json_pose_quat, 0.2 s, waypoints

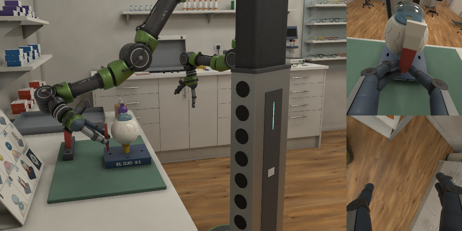R 538 -221 60, 42 0 -91, 91 0 42, 126, tips 0 -75 146, 12 74 147, -12 74 147. L 99 607 94, -40 -69 -61, -87 50 0, 14, tips 0 16 146, 12 -17 147, -12 -13 146. Base. Camera -913 1221 448, 71 -66 -23, -68 -73 -2
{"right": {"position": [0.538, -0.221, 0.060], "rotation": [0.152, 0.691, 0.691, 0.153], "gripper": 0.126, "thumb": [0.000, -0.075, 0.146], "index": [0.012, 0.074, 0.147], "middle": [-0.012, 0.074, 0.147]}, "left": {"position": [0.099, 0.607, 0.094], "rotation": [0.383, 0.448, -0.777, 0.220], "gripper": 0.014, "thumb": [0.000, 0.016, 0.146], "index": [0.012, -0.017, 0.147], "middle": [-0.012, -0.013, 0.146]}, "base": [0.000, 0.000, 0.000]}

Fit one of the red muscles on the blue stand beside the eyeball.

{"right": {"position": [0.538, -0.221, 0.059]}, "left": {"position": [0.098, 0.605, 0.093], "rotation": [0.382, 0.449, -0.778, 0.218], "gripper": 0.000, "thumb": [0.000, 0.012, 0.144], "index": [0.012, -0.011, 0.145], "middle": [-0.012, -0.013, 0.145]}}
